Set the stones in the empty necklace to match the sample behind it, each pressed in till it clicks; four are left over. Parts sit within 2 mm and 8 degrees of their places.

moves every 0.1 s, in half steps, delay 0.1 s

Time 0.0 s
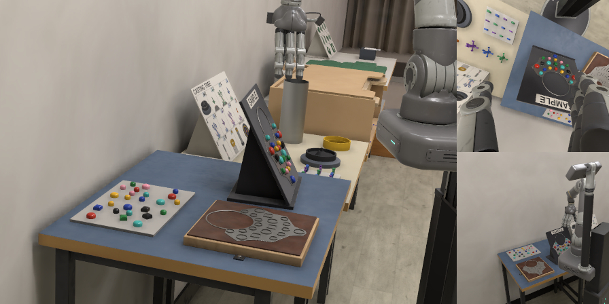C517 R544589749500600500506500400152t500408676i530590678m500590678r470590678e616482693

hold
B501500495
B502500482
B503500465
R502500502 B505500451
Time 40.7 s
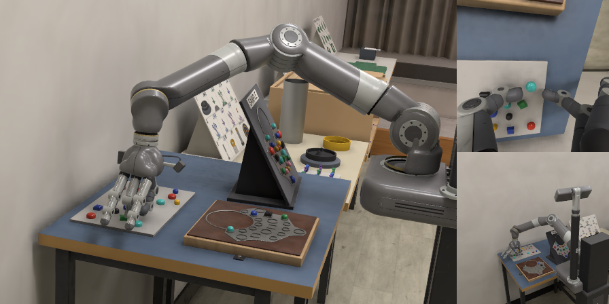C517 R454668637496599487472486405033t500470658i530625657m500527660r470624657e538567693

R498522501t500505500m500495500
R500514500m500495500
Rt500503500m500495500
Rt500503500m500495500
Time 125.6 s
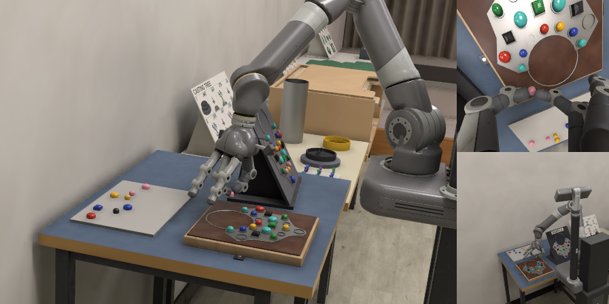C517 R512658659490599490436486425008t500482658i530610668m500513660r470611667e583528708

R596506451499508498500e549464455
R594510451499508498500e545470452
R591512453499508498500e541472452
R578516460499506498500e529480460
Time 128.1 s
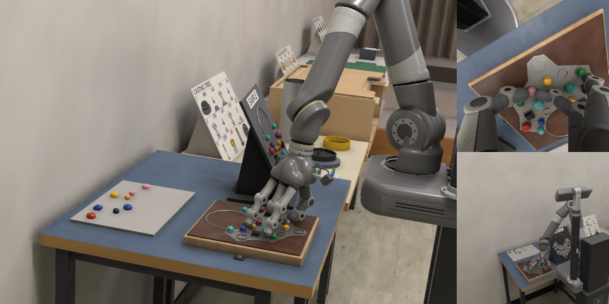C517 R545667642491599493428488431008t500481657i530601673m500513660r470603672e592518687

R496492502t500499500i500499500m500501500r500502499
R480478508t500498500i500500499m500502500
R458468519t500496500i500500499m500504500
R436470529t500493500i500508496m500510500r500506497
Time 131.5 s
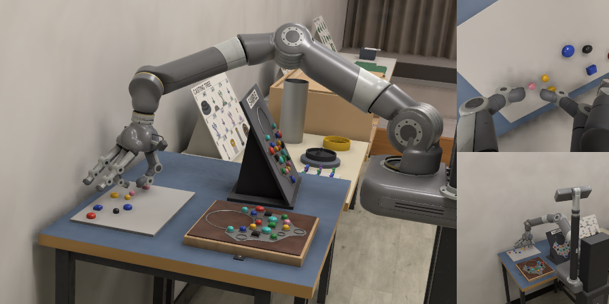C517 R444668688490599491428486432023t500475658i530625657m500522660r470624657e543569710

R499516498t500503500m500495500
Rt500503500m500495500
Rt500503500m500495500
Rt500504500m500495500
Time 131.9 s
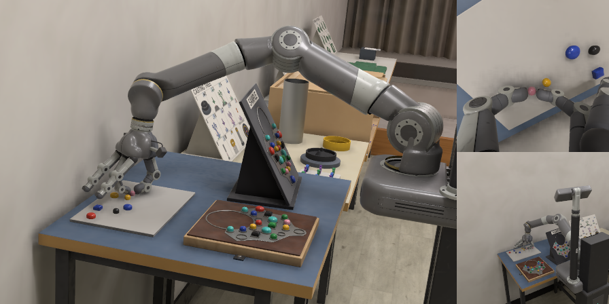C517 R444672687490599491428486432012t500480658i530625657m500516660r470624657e542571709

Rt500504500m500495500
Rt500500499m500499499
Rt500501498i500497502m500497497r500496503
R500500500i500495504r500495504
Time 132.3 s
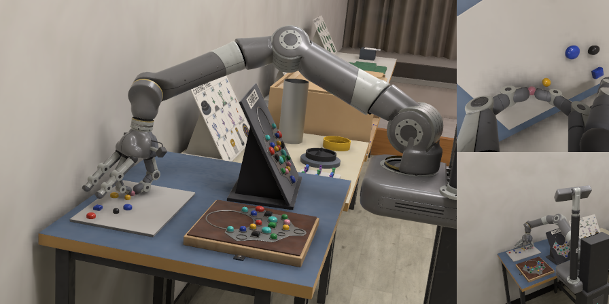C517 R444672687490599491428486432008t500482659i530625657m500513661r470624657e542570709

R500488500t500503499i500493506m500496499r500495505
R504474498i500493506m500496499r500496504
R520466487500502500500i500492506r500493506e521470510
R541462474500504500500i500496503r500496503
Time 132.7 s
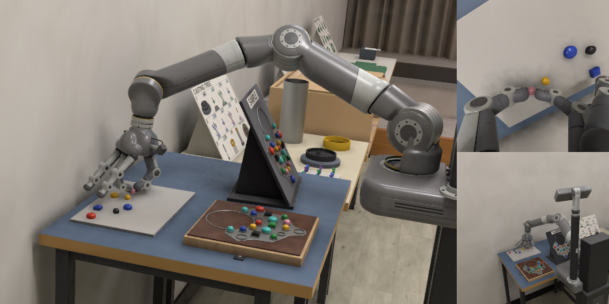C517 R444669687490599491428486432008t500481658i530618663m500513660r470619662e543569709

R561464462500506500500i500497502
R578470451500508500500i500497502r500499500
R587476446500508500500r500498501
R587480446499508498500r500497502
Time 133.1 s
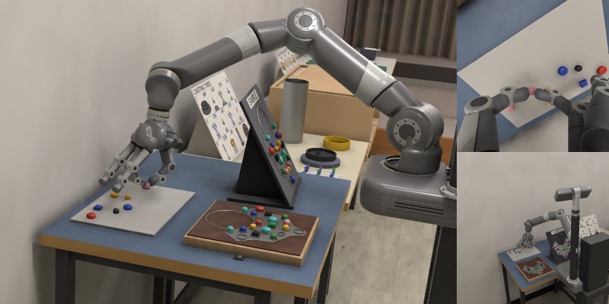C517 R457662679489599491425486435008t500481658i530613667m500513661r470614665e552556711

R586486444499508498500
R586490444499508498500e545450486
R589492445499510498500e544454484
R587492446499510498500
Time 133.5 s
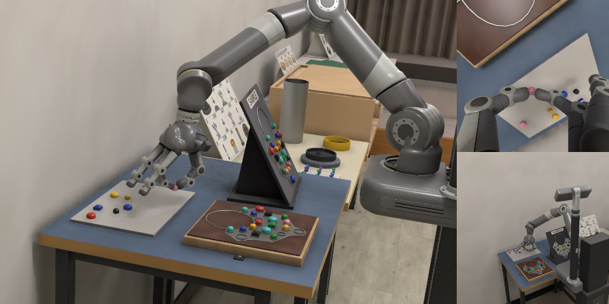C517 R476659667488599492421486440008t500481658i530611668m500513661r470612667e563542707

R586494444499508498500
R588496443499508498500r500499501
R589498445499508498500
R588500443499508498500
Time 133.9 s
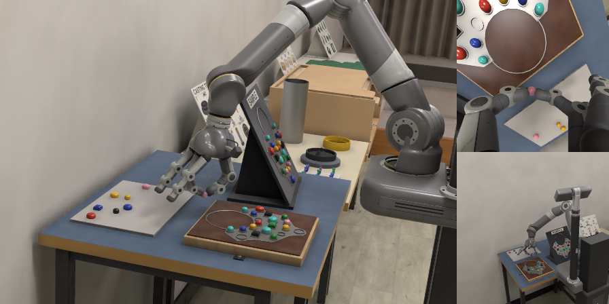C517 R495657655487599493417485446008t500481658i530611668m500513661r470612667e573531701

R586502444499508498500
R586502444499508498500e537472463
R588504443499508498500e537474463
R587506446499510498500e537476458
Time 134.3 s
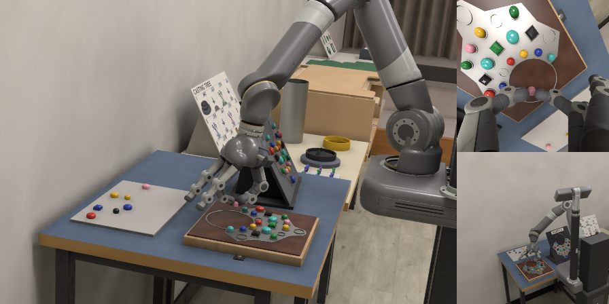C517 R514658642487599493413485452008t500481658i530611668m500513661r470611668e582523691

R585510447499510498500e532480457
R580514450499508498500e525484460
R566518457499506498500e515492468
R549520468e503498476
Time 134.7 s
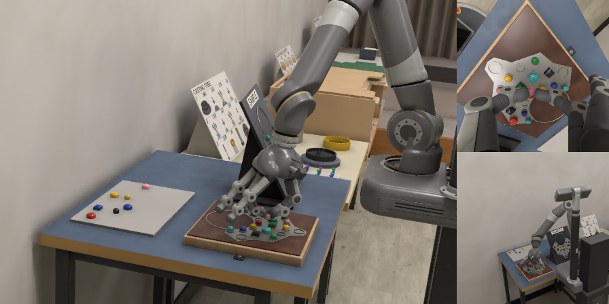C517 R533660631487599494410485459008t500481658i530611668m500513661r470611668e590518681

R528520484499502498500e489502488
R511518495e482506496
R504512498
hold
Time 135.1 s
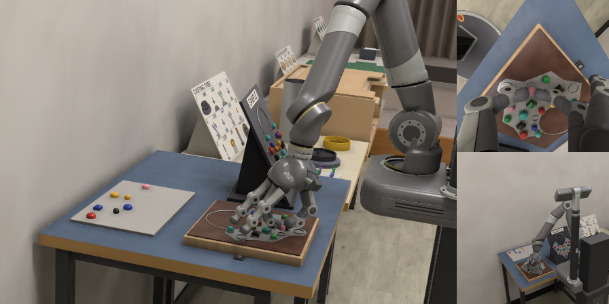C517 R540664626487599494409486461008t500481658i530611668m500513661r470611668e589518677

R500500500
hold
hold
hold
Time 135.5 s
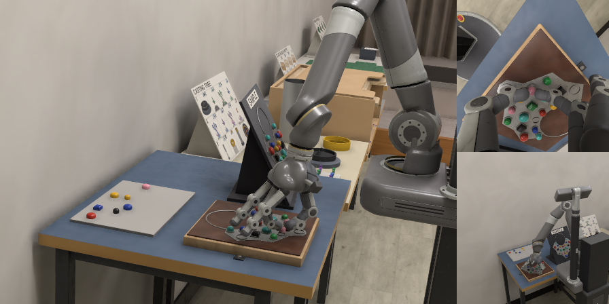C517 R540665626487599494409486461008t500481658i530611668m500513661r470611668e588519677

R497502499t500505497m500491495r500501499
R496506497t500509495i500498501m500485491r500499500
R497510499t500512493i500495503m500480488r500496502
R500512500i500492505r500492505
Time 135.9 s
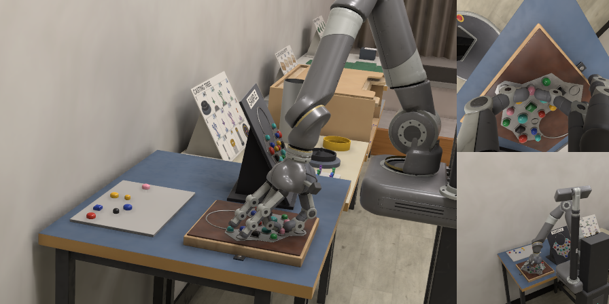C517 R540666626487599494409486460008t500481659i530610668m500513660r470610668e587519677

R500514500503500496500t500513493i500492505r500492505
R497520499504500491500t500513493i500492504m500480488r500492505
R497520499503500492500r500494503
Ri500495502
